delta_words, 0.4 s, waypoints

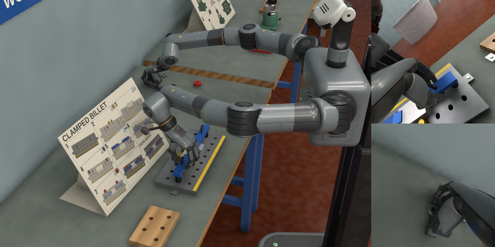R -156 1165 2013, 0 100 0, -70 0 72, 15, tips 17 24 107, 26 68 109, 6 44 75, -13 40 67. L -18 1095 1375, 0 100 0, -92 0 39, 24, tips 17 -26 123, 25 -67 125, 6 -67 124, -14 -66 121. Camera 2025, 0 56 83, 100 1 0

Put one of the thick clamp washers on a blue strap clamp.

R right 0 close 3t500499500i500497500m500500500r500500501 L right 0 tipaway 0 open 10t500507500i501493500m500493500r499493500
